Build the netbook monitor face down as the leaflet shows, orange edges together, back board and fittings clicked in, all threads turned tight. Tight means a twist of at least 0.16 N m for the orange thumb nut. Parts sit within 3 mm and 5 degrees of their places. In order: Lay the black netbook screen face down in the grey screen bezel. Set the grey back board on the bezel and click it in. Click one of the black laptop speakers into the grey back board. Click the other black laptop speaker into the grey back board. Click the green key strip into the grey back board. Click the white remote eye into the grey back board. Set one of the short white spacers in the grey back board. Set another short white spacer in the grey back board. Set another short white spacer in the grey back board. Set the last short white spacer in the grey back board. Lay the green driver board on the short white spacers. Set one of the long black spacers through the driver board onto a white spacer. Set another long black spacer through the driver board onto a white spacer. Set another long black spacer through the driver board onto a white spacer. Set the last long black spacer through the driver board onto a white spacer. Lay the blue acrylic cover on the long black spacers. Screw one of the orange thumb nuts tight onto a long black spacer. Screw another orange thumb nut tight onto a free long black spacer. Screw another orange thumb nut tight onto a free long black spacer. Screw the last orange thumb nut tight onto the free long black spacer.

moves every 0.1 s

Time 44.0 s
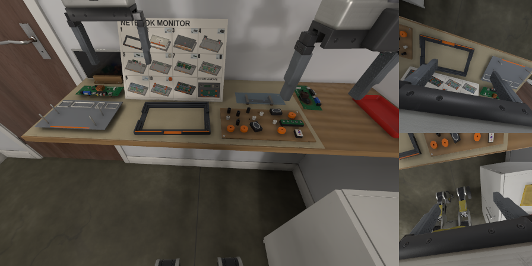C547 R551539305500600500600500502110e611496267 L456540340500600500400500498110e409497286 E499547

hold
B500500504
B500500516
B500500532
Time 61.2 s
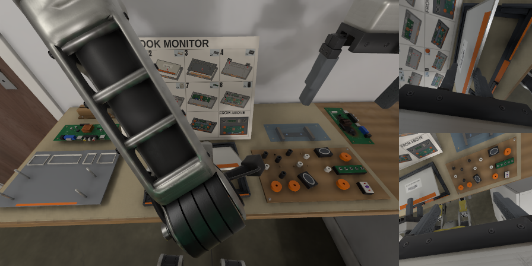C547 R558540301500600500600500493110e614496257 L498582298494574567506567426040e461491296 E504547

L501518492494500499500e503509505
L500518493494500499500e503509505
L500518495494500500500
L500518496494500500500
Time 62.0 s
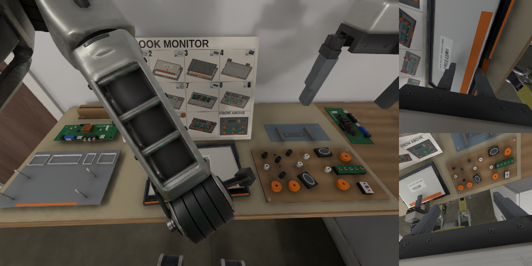C547 R558540301500600500600500493110e614496257 L498596293496586551508551415040e461501301 E504547

L501505496495500500500
L501502494497500500500
L500500494498500500500
L500500496
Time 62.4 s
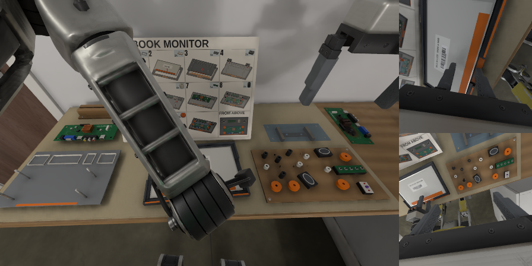C547 R558540301500600500600500493110e614496257 L498597291496588547508547412040e460502302 E504547

L500500498
hold
hold
hold
L500495500
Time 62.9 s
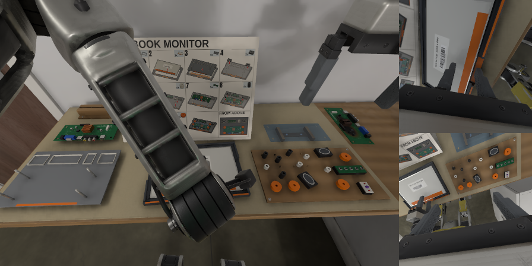C547 R558540301500600500600500493110e614496257 L498597291496588547508547412040e460502302 E504547

L500488501
L498479504499499500500
L494474508498497500500
L484476513497492499500e465482494
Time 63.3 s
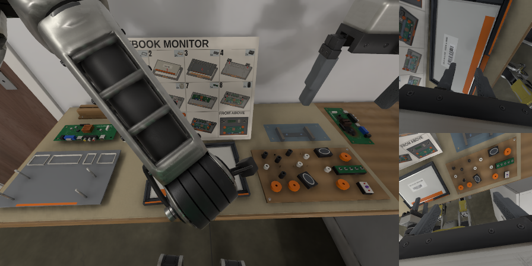C547 R558540301500600500600500493110e614496257 L497589292495589546509546412040e453496300 E504547

L472483518496487499500e457487494
L460491520495483499500e448494494
L453496518494480498500e443500493
L449498515494478498500e440503489
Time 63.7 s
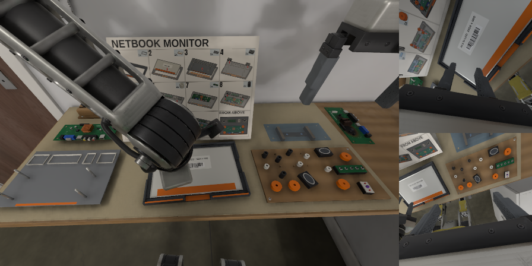C547 R558539301500600500600500493110e614496257 L481584300487592537532539413040e431493298 E504547

L447499512494478497497e440505482
L446499509494479497500
L447498506494478497500e439517473
L446497504495478496500e435532467
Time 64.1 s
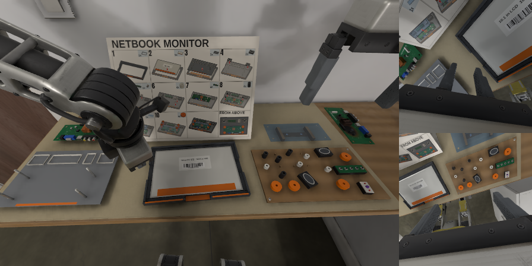C547 R558539301500600500600500493110e614496257 L458583305482596523560529425037e404498288 E504547

L445498501495478495497e436543459
L444498498496479495500e444545451
L443498496496479496500e453542445
L442498495497478495500e464538441
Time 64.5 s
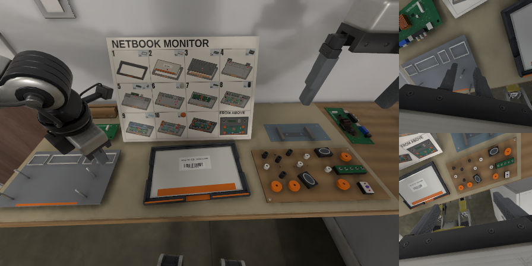C547 R558539301500600500600500493110e614496257 L434582304484598510583519447034e379516267 E504547

L442498494497478494497
L442498492497478494500
L442497492498478495500
L442498492499479495500
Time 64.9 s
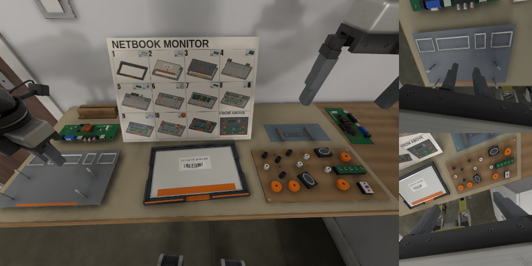C547 R558540301500600500600500493110e614496257 L410582301492600502597508476031e370532242 E504547

L445499492499480495500e501530464
L455502493499483495500e502519473
L467505496500488497500e502509483
L481506498500493499500e501502491
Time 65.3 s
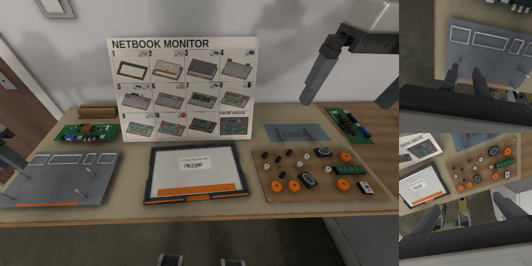C547 R558540301500600500600500493110e614496257 L390583297500600500600500500031e371541229 E504547

L492505500
L498503501
hold
hold
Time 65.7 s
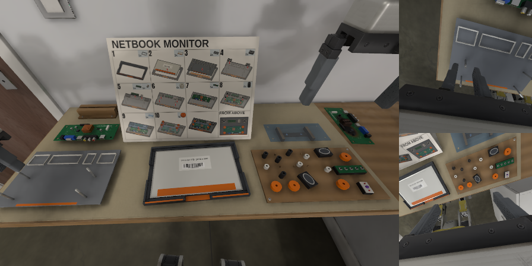C547 R558540301500600500600500493110e614496257 L388584297500600500600500503031e371541228 E504547

L500503500
L500508500
L500515500
L500520500
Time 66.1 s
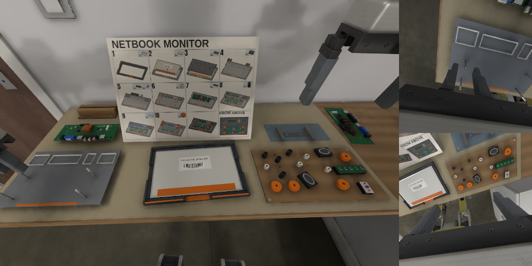C547 R558540301500600500600500493110e614496257 L388588297500600500600500502031e371541228 E504547

L500522500
L500520500
L500514500
L500507500
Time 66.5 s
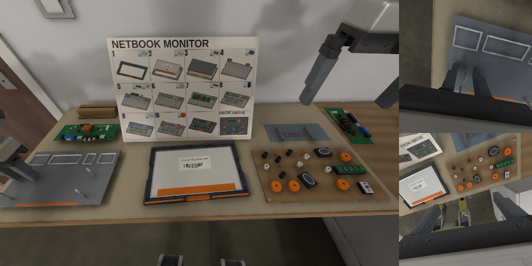C547 R558540301500600500600500493110e614496257 L388596297500600500600500503031e371540227 E504547

L500503500
hold
L500500500
L500500500500500500484
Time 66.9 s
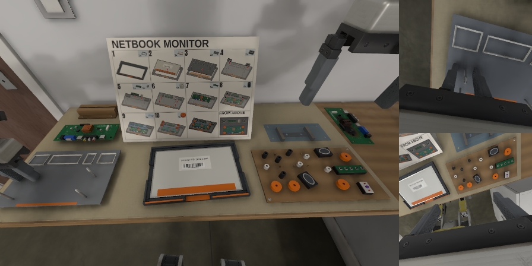C547 R558540301500600500600500493110e614496257 L388597297500600500600500503031e371540227 E504547

hold
hold
hold
L500499500500500500485
